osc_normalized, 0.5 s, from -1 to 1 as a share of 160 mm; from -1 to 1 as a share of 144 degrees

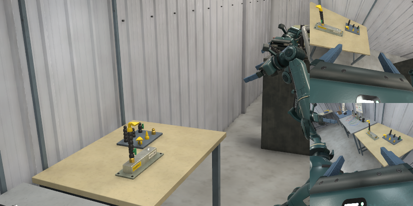R 316 -118 471, 29 87 -40, 95 -31 4, 110. L 260 338 447, 87 -21 -46, -8 -96 28, 110. Base. Camera -297 1889 790, 55 -79 -27, -83 -56 -5

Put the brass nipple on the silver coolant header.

[0.000, 0.000, 0.000, 0.000, 0.000, 0.000, -1.00, 0.000, 0.000, 0.000, 0.000, 0.000, 0.000, -1.00, 0.094, 0.129, 0.001]
